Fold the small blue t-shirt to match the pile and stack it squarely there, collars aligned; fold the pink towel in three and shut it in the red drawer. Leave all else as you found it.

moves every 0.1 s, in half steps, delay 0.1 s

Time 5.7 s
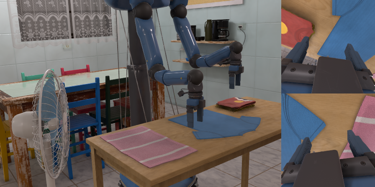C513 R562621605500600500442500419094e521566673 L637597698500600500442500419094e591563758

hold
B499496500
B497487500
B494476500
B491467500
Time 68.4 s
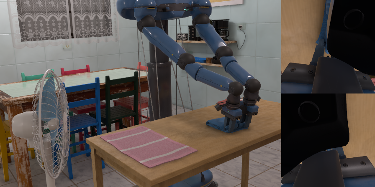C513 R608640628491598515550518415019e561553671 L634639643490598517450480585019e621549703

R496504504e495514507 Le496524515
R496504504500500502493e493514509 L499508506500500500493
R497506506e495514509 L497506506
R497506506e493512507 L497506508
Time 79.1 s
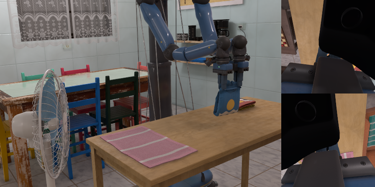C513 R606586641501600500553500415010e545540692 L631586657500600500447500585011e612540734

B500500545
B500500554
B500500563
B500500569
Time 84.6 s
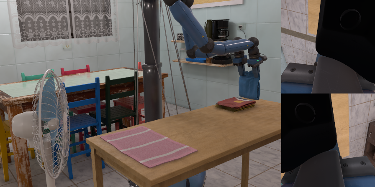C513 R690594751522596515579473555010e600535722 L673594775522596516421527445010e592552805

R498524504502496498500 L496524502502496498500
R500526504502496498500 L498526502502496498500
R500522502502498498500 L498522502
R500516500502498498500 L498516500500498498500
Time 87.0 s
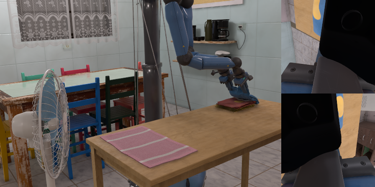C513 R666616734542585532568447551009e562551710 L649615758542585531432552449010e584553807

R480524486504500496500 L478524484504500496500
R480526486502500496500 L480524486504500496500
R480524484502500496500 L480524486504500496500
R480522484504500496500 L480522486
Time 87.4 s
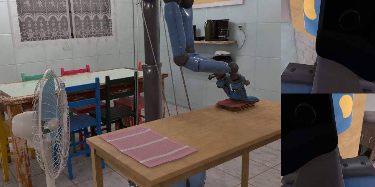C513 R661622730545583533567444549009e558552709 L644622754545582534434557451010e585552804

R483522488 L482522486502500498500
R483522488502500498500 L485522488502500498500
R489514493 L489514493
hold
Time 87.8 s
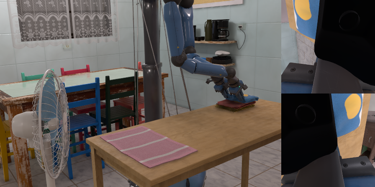C513 R658626728547581535565442548009e555552709 L641626752547581535434558452010e585552801

hold
hold
hold
hold
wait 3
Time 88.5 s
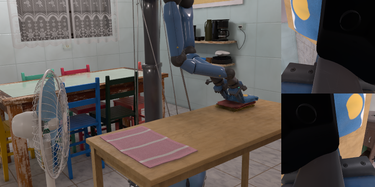C513 R658626728546581535566442548009e555552709 L641626752547581535434558452010e585552801

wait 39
R498500498
R493504495500500498500 L494502497502500498500
R489506491 L487506491
R487508489502500498500 L487508489502498498500
R487508489502500498500 L487508491
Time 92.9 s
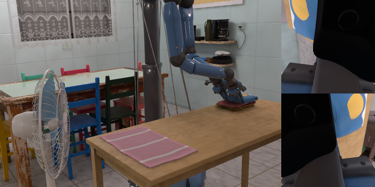C513 R656627727548581535565441548010e553552709 L639627750548580536435559452010e585552800

R487508491 L489506493500500498500
R489506493500500498500 L491506495
R491506495 L491506495
R493508495 L493506495502500500500
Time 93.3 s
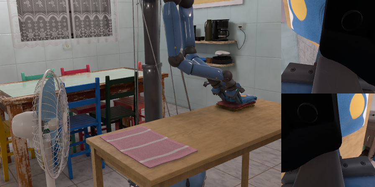C513 R654628725549579536564439547010e551553709 L637628749549580536436560452011e585552798

L496504496
hold
R496504498
hold
hold
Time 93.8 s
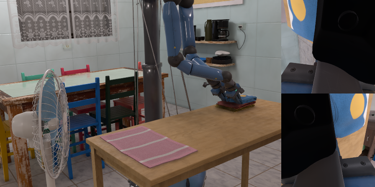C513 R654628725549579536564439547010e551553709 L636629748549579537436561453011e586551797

hold
R494502497495500509510 L496500498493500509510
R491500495490500517515 L494500497488500515514
R491500495486500520500 L493500495486500520500
R493500493484500520522 L493498495486500520512
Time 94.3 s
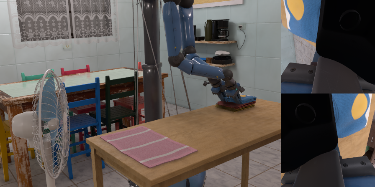C513 R652628724541586530570450551030e552553709 L635628747540587530430550449030e585552801

R495498494484500520500 L494498497486500520500
R495498494484500522505 L496500496484500520505
R496498496484500522500 L494500497484500522500
R496500496484500522505 L493500495484500522506
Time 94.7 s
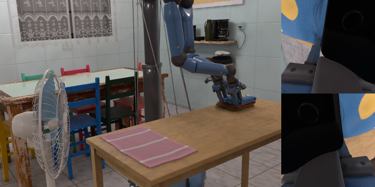C513 R651628723526595519576468556042e558552709 L633628747526595519424532444042e584552805

R494500497484500522500 L495500494484500522500
R494500497486500520500 L496500496486500520500
R498500498491500513500 L496500498491500511500
L498500498496500504500
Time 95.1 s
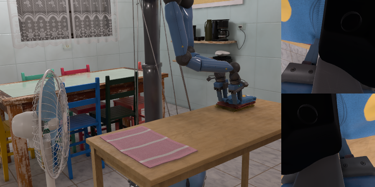C513 R650628722514598511579482558042e564551710 L633628746515598511421518442043e584552806

hold
hold
hold
hold
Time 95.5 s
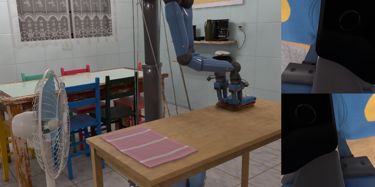C513 R650628722515598511579482558042e564551710 L633628746515598511421518442043e584552806

L500500502
L500502502
hold
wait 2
R496496496493500509500 L498496498493500509500
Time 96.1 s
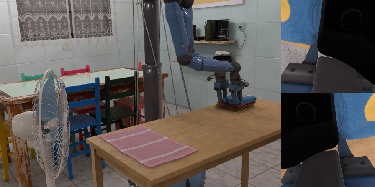C513 R650628722515598511579482558042e564551710 L633628746515598511421518442043e584552806

R493494495486500518500 L494494497486500518500
R494494497484500520500 L491494495486500520500
R491494495486500518500 L491494493488500517500
R489494493490500515500 L491496493490500515500
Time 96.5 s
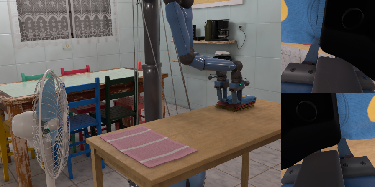C513 R649627721502600501581498559042e570550712 L631627745502600501419502441043e584553808

R487496491493500513500 L489496491491500511500
R487498489495500509500 L485498490493500509500
R485498488495500507500 L483498488497500506500
R480500486 L483500488496500504500
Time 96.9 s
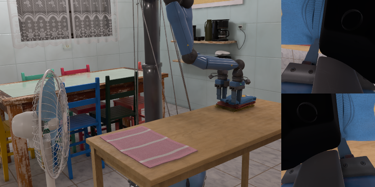C513 R646626719494600496580507559042e572549712 L628626743495600496420493441043e584553808

R480500486496500504500 L480500486496500504500
R480500486 L480500486
R480500486 L480498486498500502500
R480500486 L480500486
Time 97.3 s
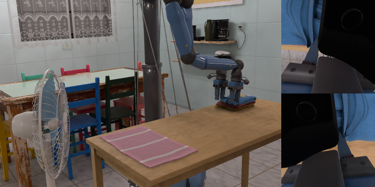C513 R641626716492600495580510559042e568550711 L624626740492600494420490441043e584553808

R482498486 L480500486
R480500484 L480500484
R480500486 L480500484
R481502488 L482500486
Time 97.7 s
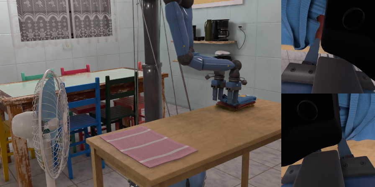C513 R637626713492600495580509559042e564551710 L620627736492600494420490441042e584553807

R485500488 L485500490
R487496489 L485496490
R487492491 L487492491502500498500
R487486491502500498500 L489484491
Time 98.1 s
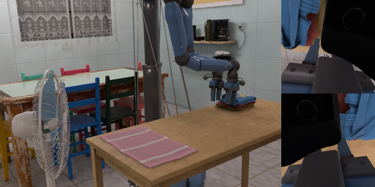C513 R634626710492600495580510559042e560552710 L616626734493600495420491441042e584553807

R489478493504500496500 L491478493502500498500
R491474493504500496500 L491474493504500496500
R493474495504500496500 L491474495504500496500
R496484498 L496482496
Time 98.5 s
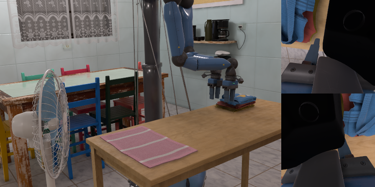C513 R632621709495600497581506559042e555552709 L615621733495600496419494441042e584553806

L500494500502500500500
hold
R500500500
R502498500 L500498502
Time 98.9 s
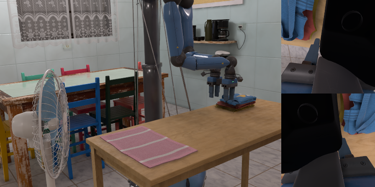C513 R632620709496600497581505559042e555552709 L615620732496600497420495441042e584552806

R509490507 L509490507500500498500
R518480514502500498500 L518482514
R524480519 L524482519502500498500
R526486519502500498500 L526486519
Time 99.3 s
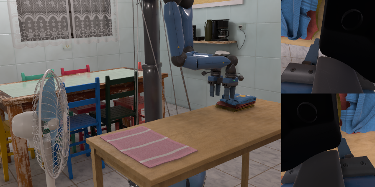C513 R634617711497600498581504559042e557552710 L617617735497600497419496441042e583553807

R528492519 L526492519502500498500
R528498521502500498500 L528498521
R529500523 L529500523502500498500
R531500523502500498500 L531500523502500498500
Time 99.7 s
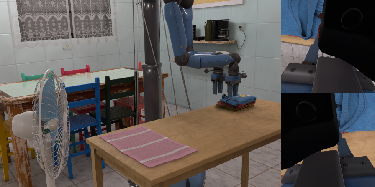C513 R641616715498600499581502559042e563551710 L623616739498600498420497441042e583553808

R531500523 L531500523502500498500
R533498525502500498500 L533500525502500498500
R535498524 L533500527502500498500
R533500525 L533500525
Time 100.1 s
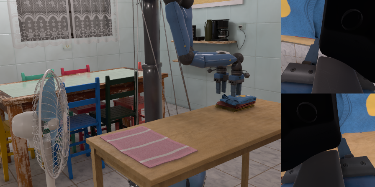C513 R648616721499600500581500559042e570550712 L630616744499600500419499441042e583553809

R520500516 L520500514
hold
hold
L498498500
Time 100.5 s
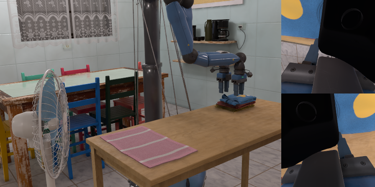C513 R651616723499600500581500559042e573549713 L634616747500600500419500441042e583553809

hold
hold
R505496491 L499500492505500493495
R508494481 L496500486510500485500
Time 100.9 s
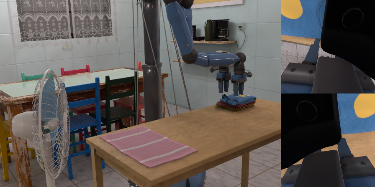C513 R651616723499600500581500559042e573549712 L634616747500600501420501441042e584553808

R511492471 L494500483514500480500
R510492467 L494502481516500478500
R514490462 L496504480519500476500
R516490460 L498506484519500474500
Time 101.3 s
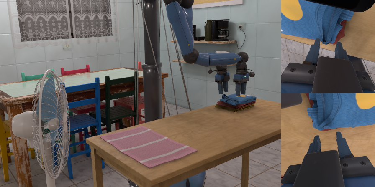C513 R654614715499600500581500559042e575548711 L633617742518597514422523442037e585552805

R516490460 L501508488517500474500
R516490460 L501508492517500476500
R514490462 L501508494514500480500
R512490466 L502508496510500485500
